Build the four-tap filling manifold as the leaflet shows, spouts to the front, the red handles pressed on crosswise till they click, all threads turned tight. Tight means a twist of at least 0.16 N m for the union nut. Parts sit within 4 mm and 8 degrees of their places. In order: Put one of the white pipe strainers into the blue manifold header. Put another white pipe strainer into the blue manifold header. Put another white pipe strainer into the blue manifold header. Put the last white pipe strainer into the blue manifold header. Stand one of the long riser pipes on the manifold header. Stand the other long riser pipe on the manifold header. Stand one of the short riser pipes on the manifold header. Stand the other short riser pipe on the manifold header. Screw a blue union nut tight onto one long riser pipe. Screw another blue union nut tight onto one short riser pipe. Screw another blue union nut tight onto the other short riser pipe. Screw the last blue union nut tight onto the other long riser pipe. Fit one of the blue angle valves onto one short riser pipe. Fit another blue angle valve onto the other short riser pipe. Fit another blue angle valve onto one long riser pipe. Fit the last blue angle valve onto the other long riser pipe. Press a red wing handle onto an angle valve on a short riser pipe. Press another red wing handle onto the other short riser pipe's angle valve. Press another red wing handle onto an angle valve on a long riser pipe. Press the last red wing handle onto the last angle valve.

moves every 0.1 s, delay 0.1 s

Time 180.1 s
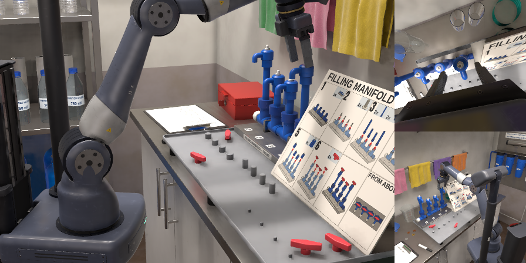C518 R564569595526596507528499404070e471532560

R457508525501510498500
R461518526501511498500
R467527525501511498500
R472533525500511498500
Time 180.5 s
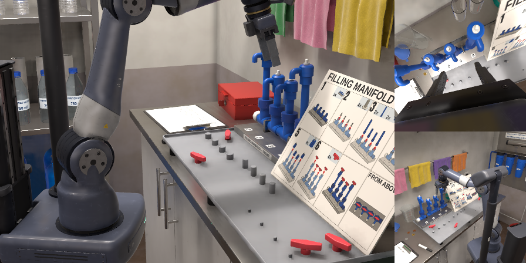C518 R547574607530595504512500401070e457527560

R474536525500510498500
R477537525501509498500
R478539525501509498500
R480540525500506499500
